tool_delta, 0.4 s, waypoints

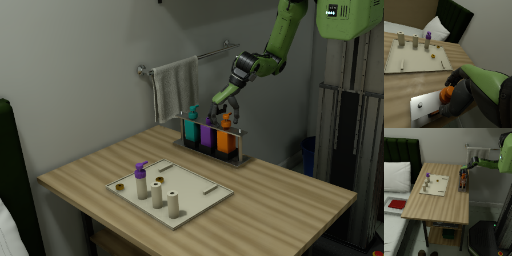R 94 596 1425, 10 99 -12, -99 9 -7, 50, tips 15 14 124, 24 79 125, 7 80 125, -10 41 66. Base. Camera 1505, -2 40 92, 100 5 0

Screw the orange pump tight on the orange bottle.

R510500480493489474501t500500500i500500500m500500500r500500500
